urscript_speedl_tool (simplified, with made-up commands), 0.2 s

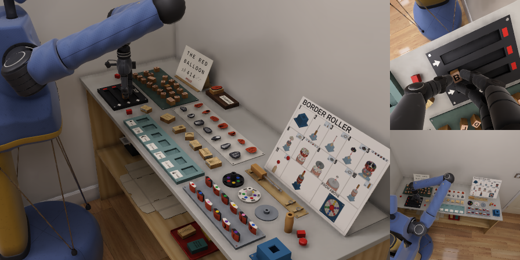R -317 1014 2003, -2 100 3, -3 -3 100, 9, tips 0 -16 176, 15 19 178, -15 12 176. Base. Camera 1065, 0 52 85, 100 0 0

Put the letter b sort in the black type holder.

speedl(in_tool([-0.011, -0.020, 0.009, -0.05, 0.07, 0.07]), a=5)
rq_move(255)
set_thumb([0.000, 0.000, 0.000])
set_index([0.000, -0.006, -0.005])
set_middle([0.000, 0.000, 0.000])
set_base([0.000, 0.000, 0.00])
